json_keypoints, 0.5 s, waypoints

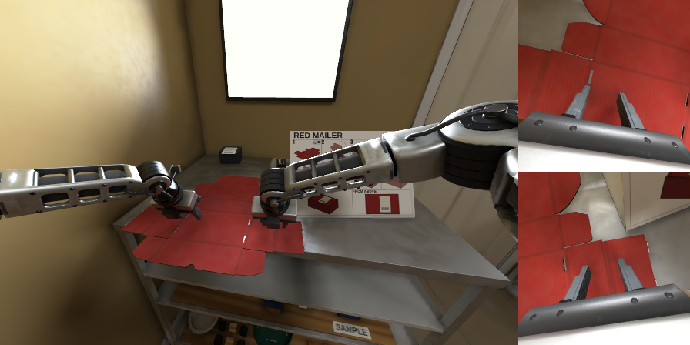R 537 -60 893, 47 -8 -88, -17 -99 0, 50. L 580 207 893, 46 -8 -88, -17 -99 1, 50. Base. Camera 133 -3 1255, 90 -2 -43, -3 -100 0
{"right": {"points": [480.9, -50.6, 998.8, 543.0, -25.5, 893.3, 531.3, -94.1, 893.1]}, "left": {"points": [524.1, 217.4, 999.3, 573.8, 173.1, 893.6, 585.3, 241.9, 893.2]}, "base": [0.0, 0.0, 0.000]}

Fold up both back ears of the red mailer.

{"right": {"points": [535.1, -47.0, 997.5, 611.6, -16.7, 903.5, 598.9, -84.9, 897.0]}, "left": {"points": [591.5, 280.3, 1001.7, 650.7, 225.1, 906.4, 663.2, 293.4, 900.1]}, "base": [-0.1, 0.1, 0.000]}
